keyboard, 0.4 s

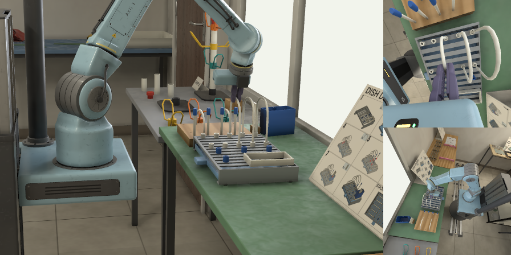R 144 384 1865, -7 94 32, 98 1 19, 5. Base. Camera 538, 1 25 97, 100 -2 0

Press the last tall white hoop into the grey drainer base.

> d1 r2 z15
